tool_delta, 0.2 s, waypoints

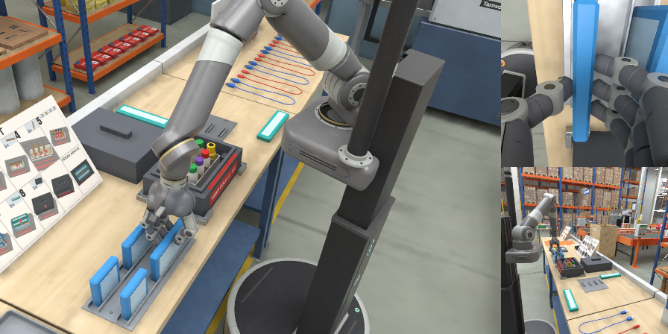R -106 866 802, -4 100 1, -93 -4 37, 17, tips 0 -23 175, 30 16 178, 0 17 178, -30 17 178. Base. Camera 965, 7 61 79, 99 -12 0

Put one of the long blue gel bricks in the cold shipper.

R500501480499499501486t500518493i500488496m500490497r500490497 B500500501
